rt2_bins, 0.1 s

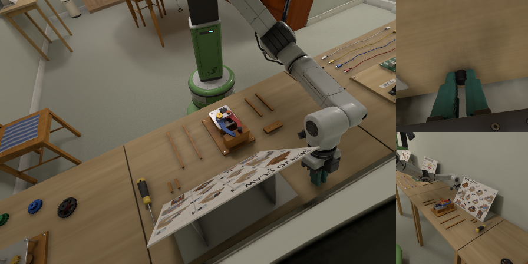R 978 232 18, 37 11 -92, -29 96 -1, 15. Base. Camera 1150 -99 648, -58 -6 -81, 11 98 -15

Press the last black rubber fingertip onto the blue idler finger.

0 127 127 142 128 128 128 255 128 128 128
